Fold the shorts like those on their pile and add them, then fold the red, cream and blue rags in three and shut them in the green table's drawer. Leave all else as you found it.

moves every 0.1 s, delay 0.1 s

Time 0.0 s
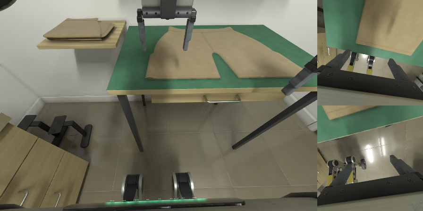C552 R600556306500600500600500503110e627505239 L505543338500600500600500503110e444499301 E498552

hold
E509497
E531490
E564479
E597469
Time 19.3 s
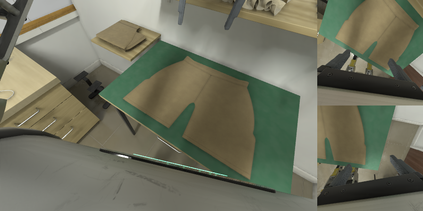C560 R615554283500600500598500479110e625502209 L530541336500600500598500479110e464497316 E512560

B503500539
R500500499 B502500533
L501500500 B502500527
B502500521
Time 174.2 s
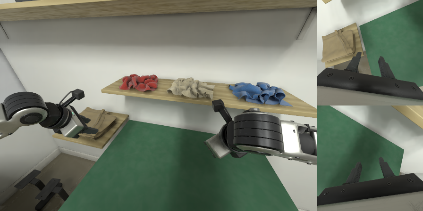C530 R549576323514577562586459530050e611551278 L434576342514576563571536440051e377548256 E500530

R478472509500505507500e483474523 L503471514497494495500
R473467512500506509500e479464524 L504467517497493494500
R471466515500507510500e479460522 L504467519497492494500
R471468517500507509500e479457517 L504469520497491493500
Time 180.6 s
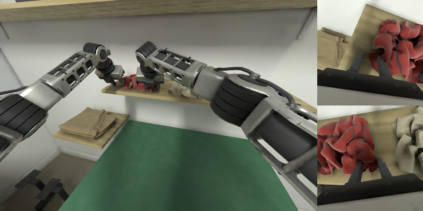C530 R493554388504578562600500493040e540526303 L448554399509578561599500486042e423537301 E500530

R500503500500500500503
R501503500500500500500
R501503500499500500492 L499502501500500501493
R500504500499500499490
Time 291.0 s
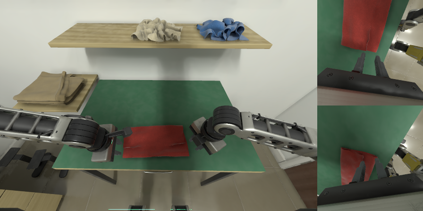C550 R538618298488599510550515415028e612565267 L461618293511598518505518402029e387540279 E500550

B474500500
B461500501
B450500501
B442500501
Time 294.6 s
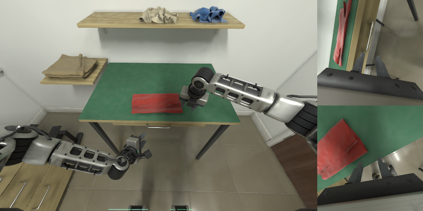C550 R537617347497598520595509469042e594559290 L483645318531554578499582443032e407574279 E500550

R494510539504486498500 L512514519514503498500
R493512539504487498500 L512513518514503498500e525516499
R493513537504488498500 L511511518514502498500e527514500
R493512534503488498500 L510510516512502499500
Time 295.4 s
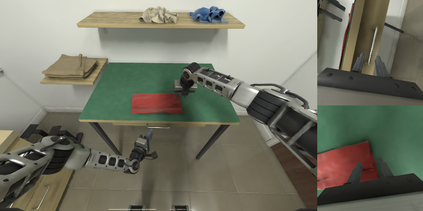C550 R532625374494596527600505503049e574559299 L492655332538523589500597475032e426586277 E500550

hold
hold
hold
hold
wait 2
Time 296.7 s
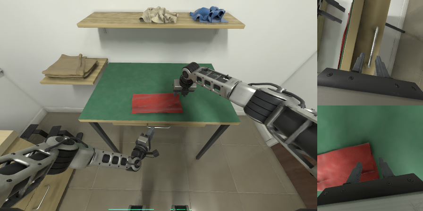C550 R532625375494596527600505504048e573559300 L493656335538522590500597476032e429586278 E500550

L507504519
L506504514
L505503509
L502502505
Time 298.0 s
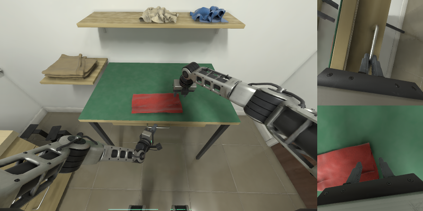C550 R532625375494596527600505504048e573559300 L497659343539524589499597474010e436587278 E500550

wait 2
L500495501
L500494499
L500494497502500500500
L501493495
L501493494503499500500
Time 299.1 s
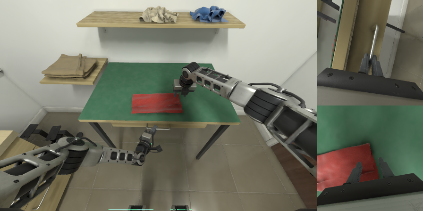C550 R532626375494596527600505504048e573559299 L497659340538524589499597475010e435587277 E500550

L501491498
hold
hold
L501494497
L501497495
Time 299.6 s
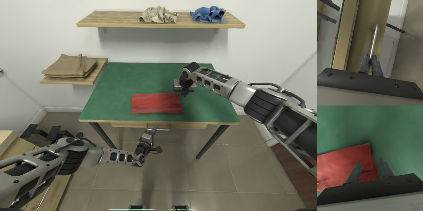C550 R532626375494596527600505504048e573559299 L497659339538523589499597475010e435588277 E500550

L501498492501500500500
L501499488
L501499483498500500500
L501499478497500500500e489499499
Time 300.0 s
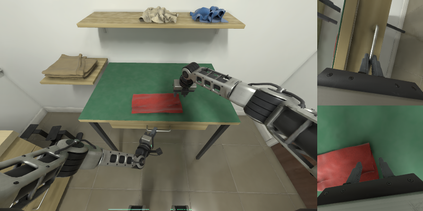C550 R532626375494596527600505504048e573559300 L497659337538522590499597476010e435588276 E500550

L501499474496501500500e488499499
L501500472495501500500e487499497
L501501472492501500500e485498497
L501501472488500500500e483496499
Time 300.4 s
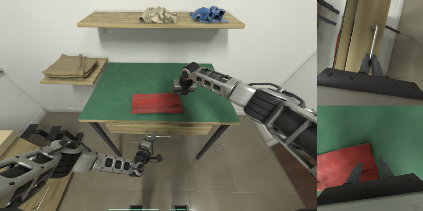C550 R532625375494596527600505504048e573559300 L496659327538528588499595469010e430588275 E500550

L501502472486500500500e483495500
L501502471486501500500e485495499
L501502472486501500500
L502502473486501500500
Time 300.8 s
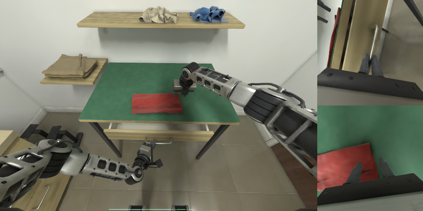C550 R532626375494596527600505504048e573559300 L496660317537545581500588452010e424586275 E500550

L502503475485501500500
L502503475485501499500
L502503476486501499500
L502504478487501499500
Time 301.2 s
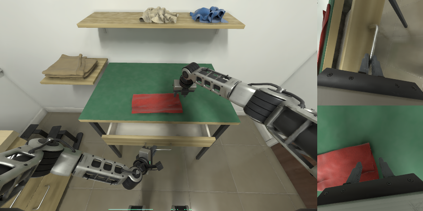C550 R532626375494596527600505504048e572559300 L496660308537560571499577436010e419584275 E500550

L502504483490501499500
L502504488492501499500e499497504
L502503491
hold
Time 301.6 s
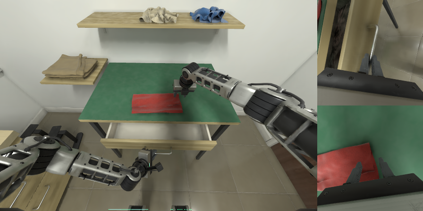C550 R532626375494596527600505504048e573559300 L496660304537567564499569428010e417582276 E500550

hold
hold
L502503494497501500500
L502504491496501500500
L502504489495501500500
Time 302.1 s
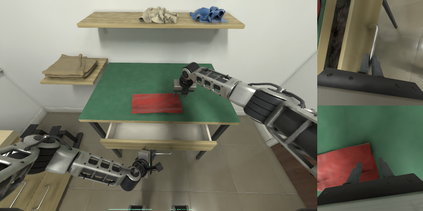C550 R532625375494596527600505504048e573559300 L496660303537568564499569427010e417582277 E500550

L502504488495501500500
L502504489495501499500
L502504489494501499500
L502504488494501500500
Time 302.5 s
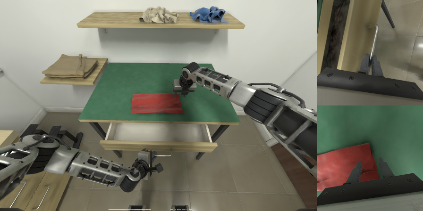C550 R532625375494596527600505504048e573559300 L496660301537570561499566425010e416582277 E500550

L502504488494501500500
L502504488494501500500
L502504488495501500500
L502504488495501500500
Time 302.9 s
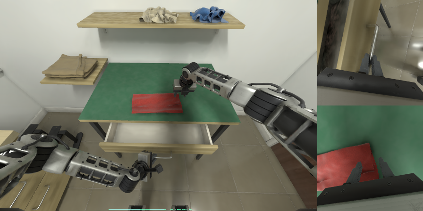C550 R532625375494596527600505504048e573559300 L496660298537574556499561421010e415581277 E500550

L502504488494501499500
L502505489494501499500
L502505489495500500500
L502505488495500500500
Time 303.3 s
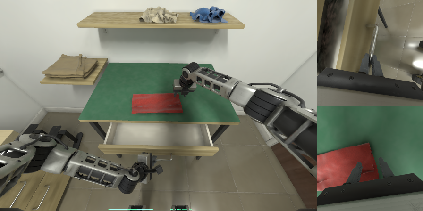C550 R532625375494596527600505504048e573559300 L496661295538576553499557418010e415581277 E500550

L502505488494501500500
L502505488
L502505488495501499500
L502505487494500500500
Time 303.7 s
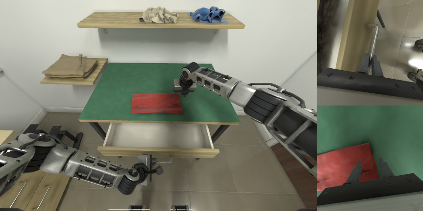C550 R532625375494596527600505504048e573559300 L496661293537579549499554416010e415580277 E500550

L502505488494500500500e503499503
L502505489495501500500
L502505489495501499500
L502505488495501499500
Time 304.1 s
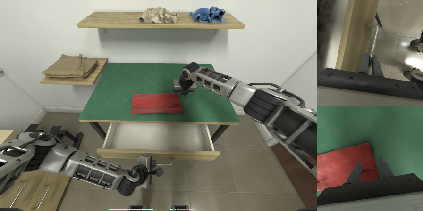C550 R532625375494596527600505504048e573559300 L496661290537581546499549413010e415580278 E500550

L502505488495500500500
L502505488495500500500
L502505488495501499500
L502505488495501499500
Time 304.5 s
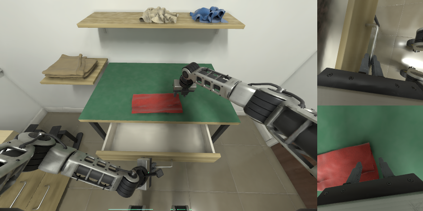C550 R532625375494596527600505504048e573559300 L496661287537583542499546411010e414580278 E500550

L502505488495501500500
L502505488495500500500
L502505489495500500500
hold
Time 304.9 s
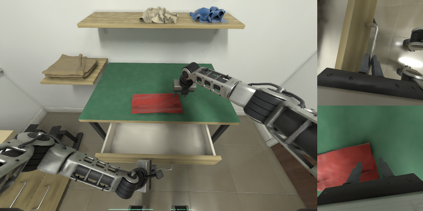C550 R532625375494596527600505504048e573559300 L496661284537584539499542409010e414580278 E500550

hold
L502505495498501499514
L502505497
L501504500499500500504
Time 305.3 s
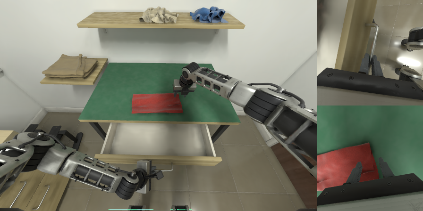C550 R532625375494596527600505504048e573559300 L496661282538585537499540408021e414580277 E500550

L499499501
L498497499501500500500
L496492498500500500500
L494487497498500500500
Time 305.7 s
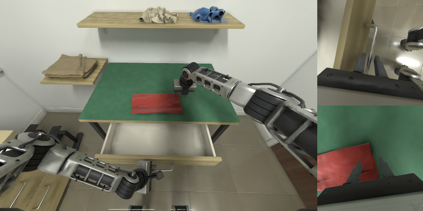C550 R532625375494596527600505504048e572559300 L496661282538585537499540408025e414580277 E500550

L491477498496499500500e487485508
L486469498495498500500e483479509
L481462501494495501500
L478460504493492501503
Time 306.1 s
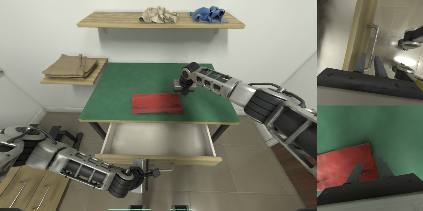C550 R532625375494596527600505504048e573559300 L492652281537587533500536407025e408573280 E500550

L478463508493490502500
L479469511494488502500
L481475515495486500500
L483480520497483499504e487482499
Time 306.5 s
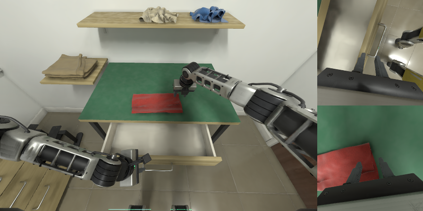C550 R532625375494596527600505504048e573559300 L483636284531591529513527404028e399563280 E500550

R500501501501500500500 L485483525498482499500e491485500
L486484529498482500503
R499501501 L486485533498482500500
R499500502 L486486536498482499500
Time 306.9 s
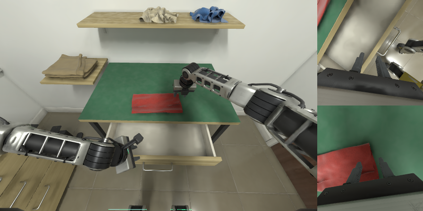C550 R532626375494596528600505504048e573559300 L476628294524591532537522410035e394556280 E500550

R499500502 L487487538498482499500
R499501502501500501500 L488488540498482499505
R498501501 L490491541498482499500
R499501501 L490493541498482499500e507491511
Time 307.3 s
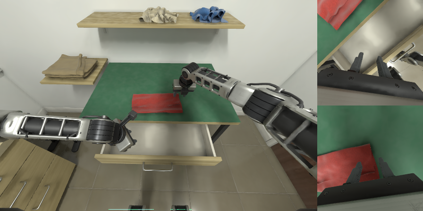C550 R531626376494596529600506504048e572559300 L470623310516592535560519422040e393552281 E500550

R499501501 L491494541498482500500
R499501502 L492496540498482499503
L493498539498483497500
R499501501501499500500 L494500538499483496500
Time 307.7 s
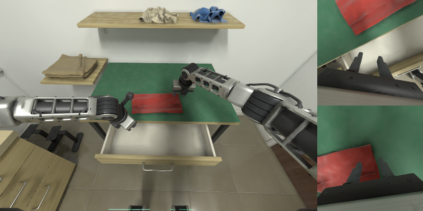C550 R531626377493596529600506504048e571559300 L466620328508593535579516440043e396549286 E500550

R499502501 L495501538499483495500
R499502501501500500500 L496503539499483495500
R498502501 L495504540499483494500
R498502501501500500500 L496506540499483494503
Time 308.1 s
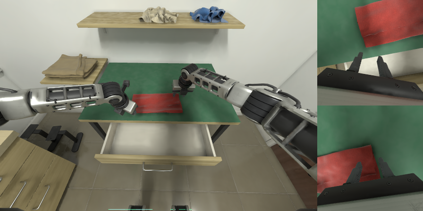C550 R531627377493595530600506504048e571559300 L464621344505594535592509462043e401551289 E500550

R499502501501500500500 L496507541499483494500e520503513
R499502501501500501500 L497508542499483495500
R499502501501500501500 L498509541500484495500
R498501501 L499510536500485495500
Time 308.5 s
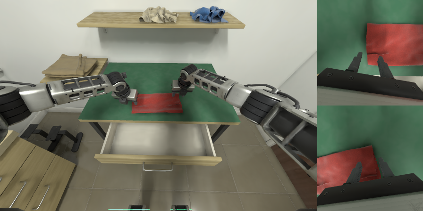C550 R530627378493595531600506504048e570560300 L462623362505594534599500486046e410552295 E500550

R498501501 L499508527500489496500
R499501501501500500500 L499505518500493498500
L500503509500497499500
L500501503
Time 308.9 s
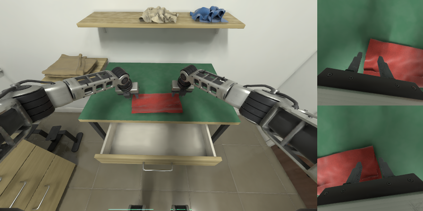C550 R529628378492594532600507505048e570560300 L462627374504594534600494503046e420555298 E500550

hold
hold
R500501500 L500501500
R500503500 L500504501
R500505500 L501506501
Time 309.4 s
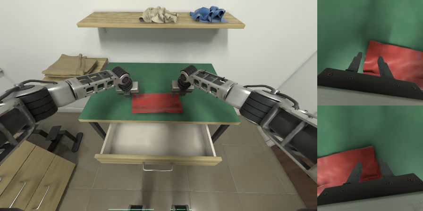C550 R530628378492594533600507504048e570560300 L462627375504594534600494504046e420555298 E500550

R500505500 L501506501
R500505501 L500505501
R500505501500501499500 L501505500
R500505501 L501506500
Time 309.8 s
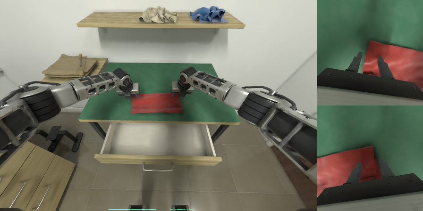C550 R529630378492594533600507505048e569561300 L462630375504594534600494504046e422557299 E500550

R500504500 L501506501499500500500
R500504500 L500506501
R500505501 L501506501
R500506501499500500500 L500506500
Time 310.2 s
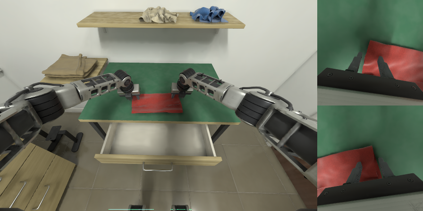C550 R530632378493594533600506504048e567562299 L463632375504594533600494504046e424558299 E500550

R500505500 L501505500
R500505500 L500504500
R500505500 L500504500
R500505500 L499505500
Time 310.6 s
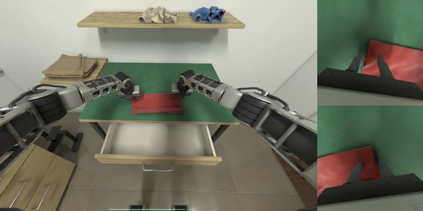C550 R530634378493595532600506504048e565562300 L463634375504594533600494504046e425559299 E500550

R500505500 L500505500
R500505500 L500505500
R500505500 L500506500
R500501501 L500501501
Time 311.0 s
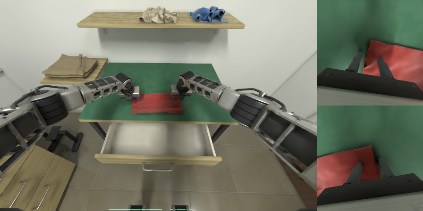C550 R529636379493594532600506504048e564563300 L463635376504594533600494504046e426560299 E500550

hold
hold
hold
hold
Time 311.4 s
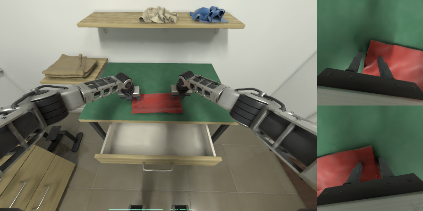C550 R529636379494595532600506504048e564563300 L463635376504594533600494504046e426559299 E500550

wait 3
R500502500 L500502500
R500503500 L500503500
R500503500500500500495 L500503500500500500495
R499504500 L501504500
R497504500500500501493 L503504500500500500493
R496504500 L504504500
R496504500500500500490 L503504500499500500494
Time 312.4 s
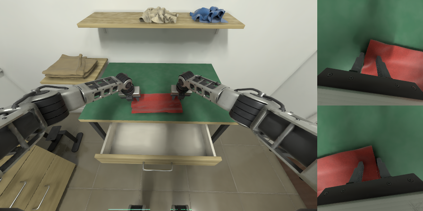C550 R529636379494594532600506503038e564563300 L463636376504594534600494504035e426560299 E500550

R495503500500499500490 L505504500
R496503499499500500496 L503504500499500500493
R495504499 L504504500
R496504499500500500492 L503504500500500500493
